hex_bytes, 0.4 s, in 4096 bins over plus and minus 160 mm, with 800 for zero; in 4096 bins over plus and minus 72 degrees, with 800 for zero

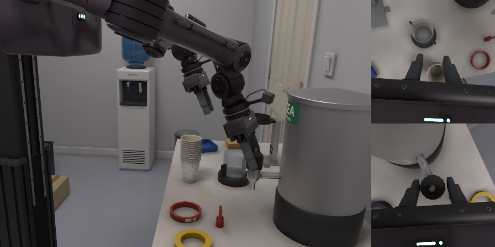R 188 298 755, 38 91 -17, -42 1 -91, 50. L 81 223 1002, 40 91 -13, -31 0 -95, 36. Base. Camera 475, 1 26 96, 100 -3 0

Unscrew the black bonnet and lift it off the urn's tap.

7F77F680464F803B9B8C67FE7F5801800800800ABD800800800
